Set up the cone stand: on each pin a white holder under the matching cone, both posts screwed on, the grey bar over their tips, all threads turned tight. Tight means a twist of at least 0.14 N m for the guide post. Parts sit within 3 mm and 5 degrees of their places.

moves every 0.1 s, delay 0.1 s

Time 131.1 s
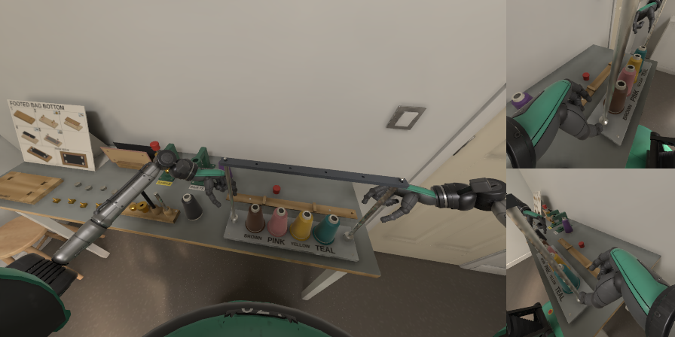C545 R590615324433566467457501590033t515514625i515580625m506544574r490540566l479539559e616576238 L477621339537583458425500434033t515486624i515420625m506456574r490460566l478461559e404589269 E504544

R486536494501485500500 L503517497500503500500
R488528493501488500500
R492515495501493499500
R497505498
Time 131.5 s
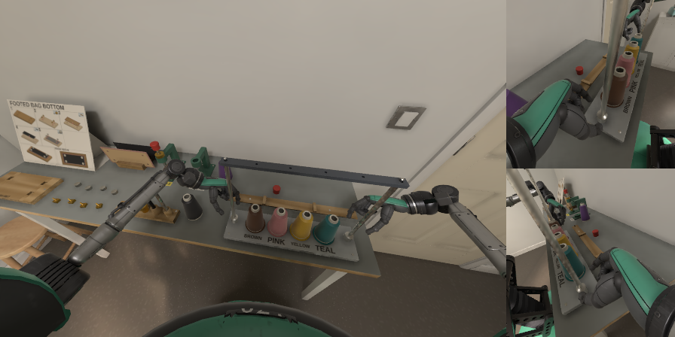C545 R585630321441567454438500578033t515514625i515580625m506544574r490540566l479539559e610582247 L478630338535583456421500438033t515486624i515420625m506456574r490460566l479461559e407591269 E504544

hold
R501500500500500500500
hold
R500499500
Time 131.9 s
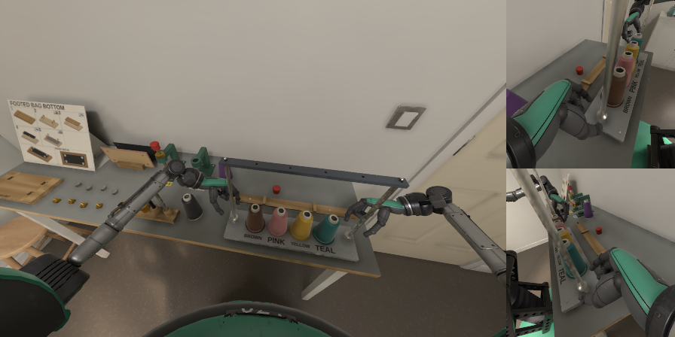C545 R584632320443567453436500577033t515514625i515580625m506544574r490540566l479539559e610582248 L478630338535583456422500438033t515486624i515420625m506456574r490460566l479461559e407591270 E504544

hold
hold
R496510495t500503500i500497500 L503510496t500497500i500502500
R491520491t500505500i500495500 L507519491t500495500i500505500
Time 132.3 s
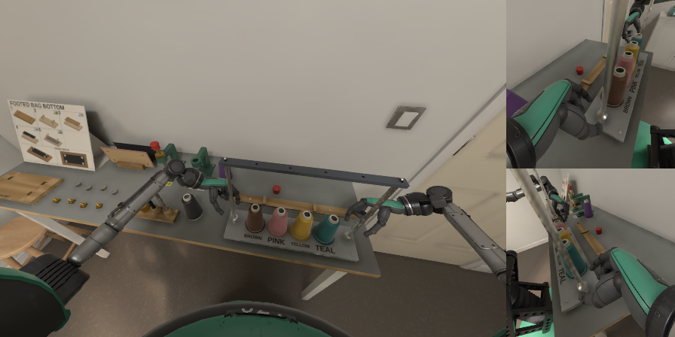C545 R584632320443567453436500577033t515514625i515580625m506544574r490540566l479539559e610582248 L478630338535583456422500438033t515486624i515420625m506456574r490460566l479461559e407591269 E504544

R489524490t500505500 L509522489t500495500
R491520492t500505500i500495500 L508518491t500496500i500504500
R495512496t500504500i500496500 L505512494t500496500i500504500
Rt500504500i500496500 Lt500496500i500504500
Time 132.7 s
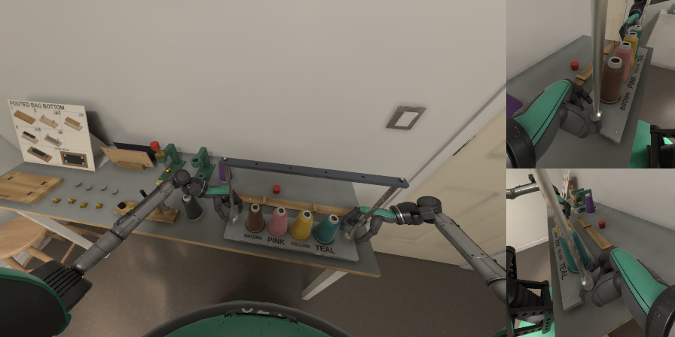C545 R580641316443567453436500577024t515520625i515574625m506544574r490540566l479539559e608586245 L481639334535583456422500438024t515480624i516426625m506456574r490460566l479461559e409594266 E504544

R500500500t500504500i500496500 Lt500496500i500504500
Rt500505500i500496500 Lt499496500i499504500
Rt500505500i500496500 Lt499496500i499504500
Rt500505500i500496500 Lt500495500i500504500
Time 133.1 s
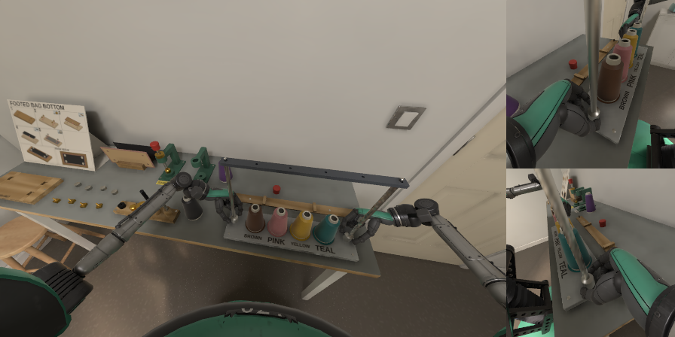C545 R580641316443567453436500577018t515524625i515570625m506544574r490540566l479539559e608586245 L481639334535583456422500438018t515476625i515430625m506456574r490460566l479461559e409594266 E504544

Rt500505500i500496500 Lt500495500i500505500
Rt499500500i500496500 Lt500495500i500505500
Ri500498500 Lt500501500i500505500
Rt501514496i502488497m500500499r500500499l500500499 Lt501493498i501506498
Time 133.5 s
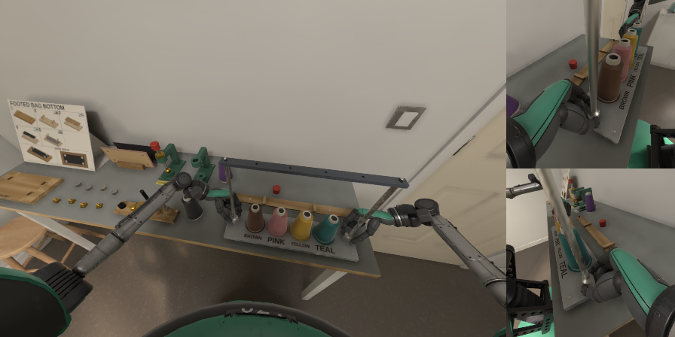C545 R580641316443567453436500577013t515527625i515566626m507544574r490540566l479539559e608586245 L481639334535583456422500438013t515473625i515435626m506456574r490460566l479461559e409594266 E504544

Rt503528490i504477491m500500497r500500497l500500497 Lt502479493i503518493m500500498r500499498l500500498
Rt504536484i506468485l501500497 Lt503467487i505529487m500500497r500500497
Rm500500497r500500497 Lt504465485i506531486m500500497r500500497l501500497
Rm500500497r500500497l501501498 Lm500500497r500500497
Rm500500497l501500498 Lm500500497r500500497l501499498
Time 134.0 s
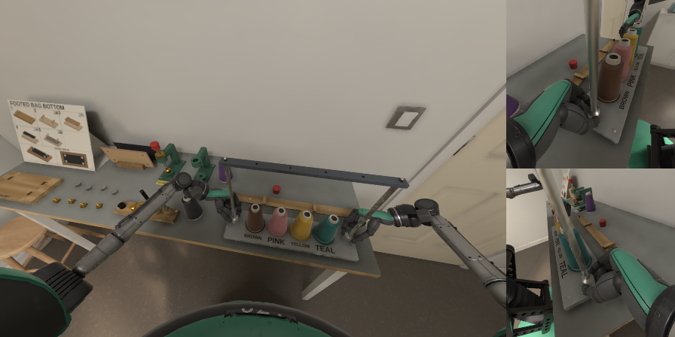C545 R580641316443567453436500577009t515530624i515564625m507544571r490540563l479539556e608586245 L481639334535583456422500438009t515471624i516436625m506456571r490460563l479461557e409594266 E504544

Rm500500497r500500497l500500498 Li506531486m500500497r500500497l500500498
Ri506468485m500500497r500500497l500500498 Lm500500497r500500497l500500498
hold
R500500500500501500500m500500497r500501497l500501498 L500499501500501500500m500500497r500499497l500499498
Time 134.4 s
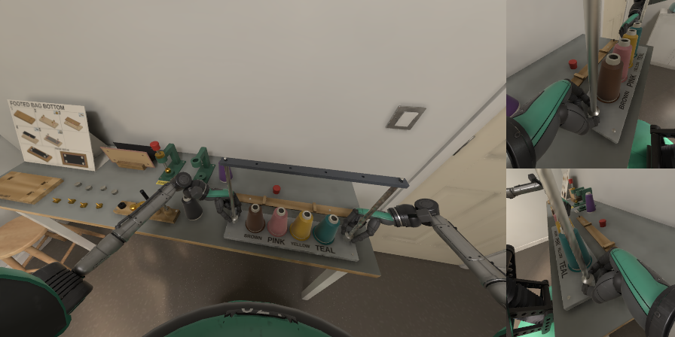C545 R580641316443567453436500577009t515530624i515564625m507544567r490540559l479540553e608586245 L481639334535583456422500438009t515470624i515436625m506456567r490460559l479460554e409594266 E504544

R500499500500504500500 L501499501500505500500
R501499500500509500500 L501499501500509500500m500500497l500499498
R501500499500514500500t505534485m500501498r499501499l500501499e506497478 L501499501500513500500
R501500498500517500500 L502500501500516500500t503469487i505528488m500499498r499499499l500499499
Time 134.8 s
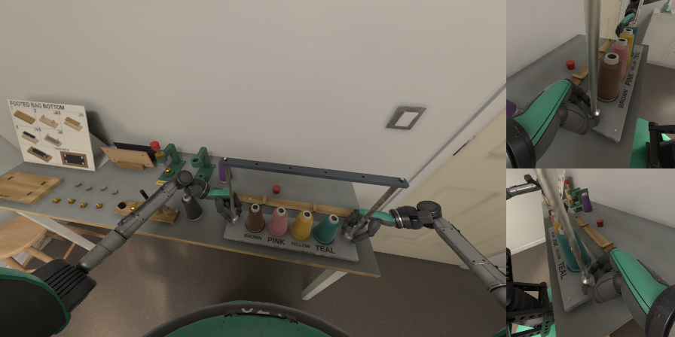C545 R580641316439567458443500582009t515530624i516564625m507544564r490541557l479541552e609585240 L481639334531583453416500445009t516470624i515436625m506456564r491459557l479459552e412593271 E504544

R501500498500518501500 L502499501500518500500t501477492i504521493l500499499
R501500498500518501500r500502499 L502499500500519500500i503520493
R501500498500518500500 L502499500500519500500t500474490i503524491r500498499
R501500498500518500500 L502499500500518501500t500471488i504527488
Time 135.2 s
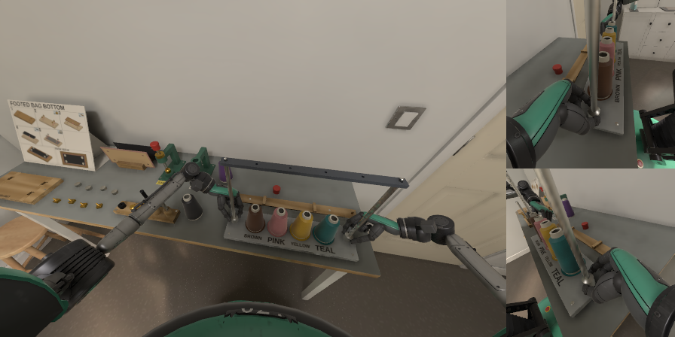C545 R580641316430567474466500594009t514531624i516564625m507545563r490542556l478542551e610584227 L482639334518583447405501469010t517471624i515436625m506455562r490458556l478458551e418591280 E504544

R501500499501516500500 L501499500500515501500t501467486i506530487
R502500499501513500500 L501499500500512501500t501466485i505532485
Rt508533486 L501498501500507500500
R501500501500503500500
